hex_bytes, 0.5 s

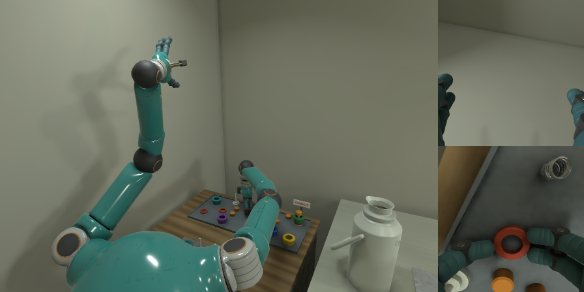R 105 750 1163, 0 100 0, 7 0 -100, 32, tips 0 -25 129, 12 24 130, -12 24 130. L -162 26 952, 12 -8 99, 13 99 6, 126, tips 0 75 145, 12 -74 147, -12 -74 147. Base. Camera 756, -2 33 94, 100 5 0

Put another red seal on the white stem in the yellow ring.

7F2827782800800800DFB80080F7FC8007DE8018007E0804800800800800800800000800800800800800800800800800800800800
